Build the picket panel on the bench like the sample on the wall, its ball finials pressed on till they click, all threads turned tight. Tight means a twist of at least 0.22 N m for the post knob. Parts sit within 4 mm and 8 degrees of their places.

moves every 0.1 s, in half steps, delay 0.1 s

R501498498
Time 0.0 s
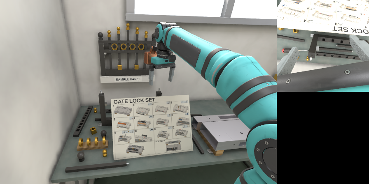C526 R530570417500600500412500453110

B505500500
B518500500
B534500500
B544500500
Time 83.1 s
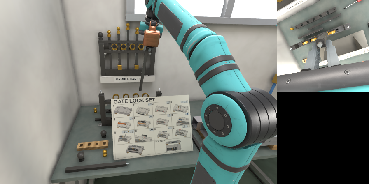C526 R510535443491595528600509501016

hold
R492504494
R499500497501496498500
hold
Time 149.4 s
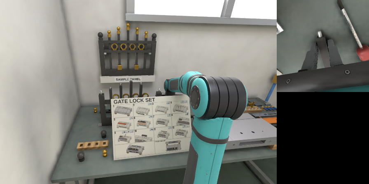C526 R557654467500600500512500599022

R499498497
R499498497502500501497
R499498497502500501496
hold
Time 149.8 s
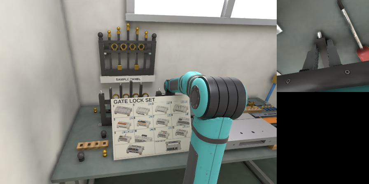C526 R557655467500600501512499599018

R499496497500500500497
hold
R499496497500500500497
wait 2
R499494497500500500496
R501472498501500498509
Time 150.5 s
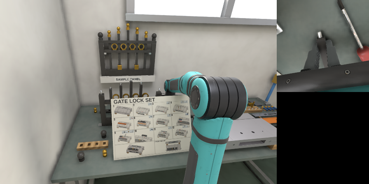C526 R557655467499600501512499599016

R505444498500500496500
R515408497497500483500
R525382495496500469500
R539368493495500457500
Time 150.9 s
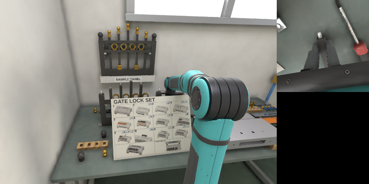C526 R557648467502600501512499599016

R552364491495500453500
R564370490494500450500
R571380489493500452500
R568400490495500457500
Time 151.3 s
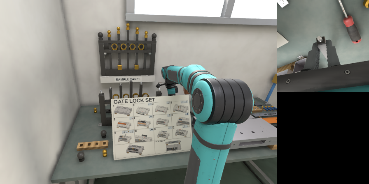C526 R565627466526597498511499599016

R561422491497500467500
R539452493497500479500
hold
R506492496
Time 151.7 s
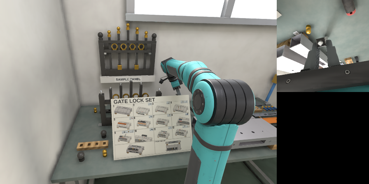C526 R575613464544589496511499599016

hold
hold
hold
R499498497500500500490
R497494496
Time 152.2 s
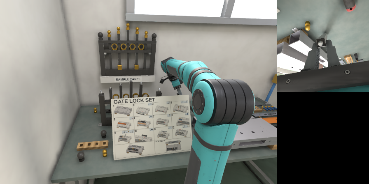C526 R576613464546589495511500599016

R483474494504498506500
R466448487507494513500
R441414474511492517500
R425388462511490522500
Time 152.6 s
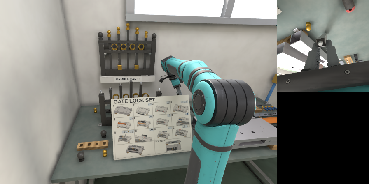C526 R574610464544590496510499599015

R413374447509490527500
R411370437504490531500
R412368426497490537500
R413368420493490541500
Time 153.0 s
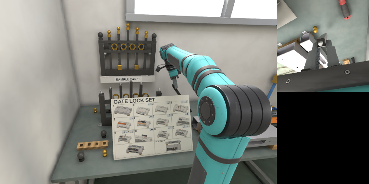C526 R561592457531595503506495600015

R411366419488490546500
R410366421486488549500
R406362430485486551500
R402360446487484552500
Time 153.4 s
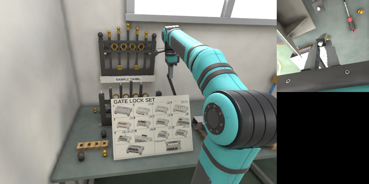C526 R547571445508600500501500600015

R401364479492484550500
R402374511499484547500
R418398537503486538500
R436426546504490527500
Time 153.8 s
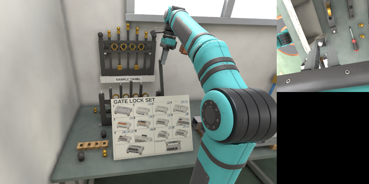C526 R531549439481598495491504600015

R461456536505494516500
hold
R493492505
hold
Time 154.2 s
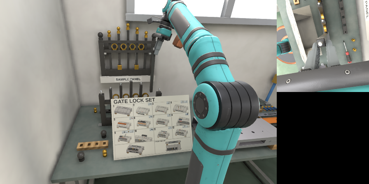C526 R523540446470595496486500599015

hold
hold
hold
R500516496
R500536496
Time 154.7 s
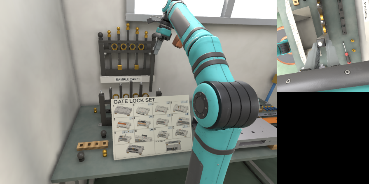C526 R522540446469595496486499599015

R500552496
R499558497498500499500
R499552497
R499546497
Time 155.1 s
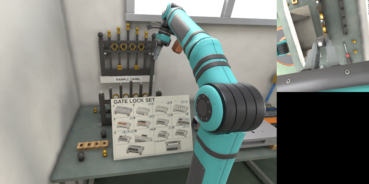C526 R522548446469595496486500599015

R500542496
R502542496
R501548498
R501552498
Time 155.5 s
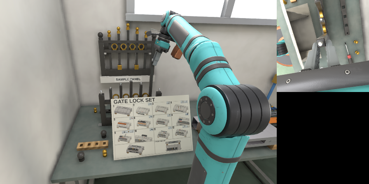C526 R522556446470595496486500599015

R501556498
R499558497
R499558497
R499558497
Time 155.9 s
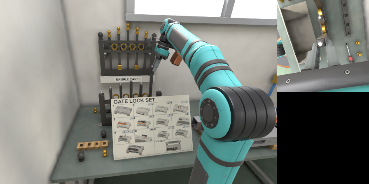C526 R522565446470595496486500599015

R499558497
R501558498
R501558498
R501558498
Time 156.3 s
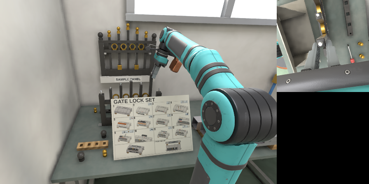C526 R522575446470595495486500599015

R500556496
R500550496
R500544496
R499540497
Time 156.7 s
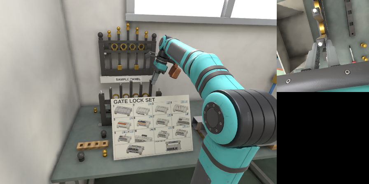C526 R522584446470595496486500599015

R501542498
R501546498
R501544498
R499536497
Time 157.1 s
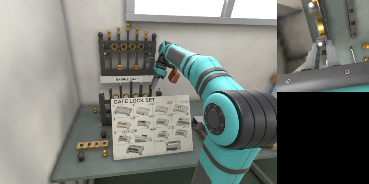C526 R522592446470595496486500599015

R499520497
hold
hold
hold
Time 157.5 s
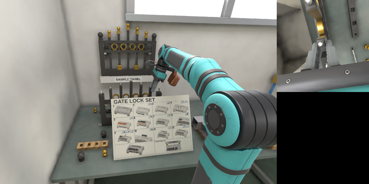C526 R522595446470595496486500599015

R501500498500500500510
hold
hold
R499498497
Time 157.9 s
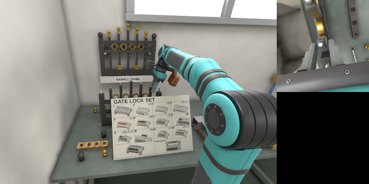C526 R522596446470595496486500599025

R501492498
R509466500
R520434501502496501500
R532402503506484505500
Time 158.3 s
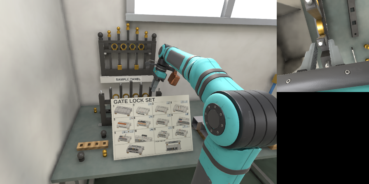C526 R523593446470595496486500599025

R539386507513466509500
R545394514522446514500
R545418521534432517500
R544454529544426520500
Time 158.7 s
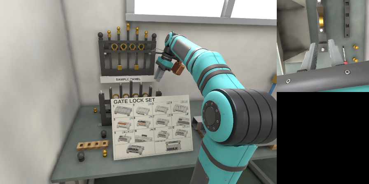C526 R529577448466594497467491594025

R544486533550424521517
R538518535553426520500
R535542538555428519500
R530560538559430517500
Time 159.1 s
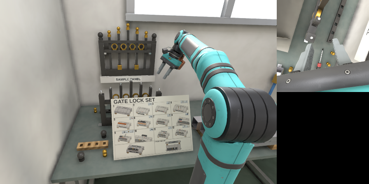C526 R536575454455589504435464567042

R527570536562432516500
R521576533563432512500
R517578529563432509500
R509574522563430505500
